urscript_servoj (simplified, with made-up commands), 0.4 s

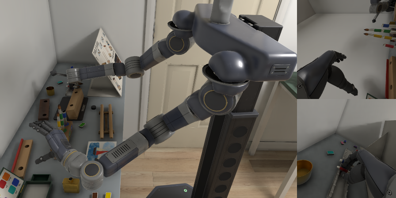R joints 36 51 -54 39 -17 -75 109, 593 -543 25, 19 -31 -93, -12 -95 30, 14, tips 15 32 124, 23 62 125, 6 61 125, -10 40 66, -22 39 60. L joints -40 39 81 76 62 -79 -135, 631 103 179, 88 -32 -34, -3 69 -72, 96, tips 15 12 123, 21 -106 124, 4 -106 125, -13 -107 122, -28 -104 102. Torso joints 605. Base. Camera 410 777 788, -17 -82 -54, -98 16 7
right: servoj([0.6329, 0.8932, -0.9487, 0.6792, -0.2962, -1.3056, 1.9063])
right: rq_move(218)
right: set_thumb([0.015, 0.032, 0.124])
right: set_index([0.023, 0.062, 0.125])
right: set_middle([0.006, 0.061, 0.125])
right: set_ring([-0.010, 0.040, 0.066])
right: set_little([-0.022, 0.039, 0.060])
left: servoj([-0.6948, 0.6800, 1.4158, 1.3340, 1.0795, -1.3732, -2.3535])
left: rq_move(0)
left: set_thumb([0.015, 0.012, 0.123])
left: set_index([0.021, -0.106, 0.124])
left: set_middle([0.004, -0.106, 0.125])
left: set_ring([-0.013, -0.107, 0.122])
left: set_little([-0.028, -0.104, 0.102])
set_torso([0.605])
set_base([0.000, 0.000, 0.0000])

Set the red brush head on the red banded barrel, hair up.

right: servoj([0.6327, 0.8935, -0.9486, 0.6767, -0.2951, -1.3037, 1.9063])
right: rq_move(244)
right: set_thumb([0.015, 0.035, 0.124])
right: set_index([0.024, 0.054, 0.125])
right: set_middle([0.006, 0.056, 0.125])
right: set_ring([-0.010, 0.040, 0.067])
right: set_little([-0.021, 0.039, 0.059])
left: servoj([-0.6944, 0.6805, 1.4152, 1.3333, 1.0786, -1.3726, -2.3536])
set_base([0.000, 0.000, 0.0001])
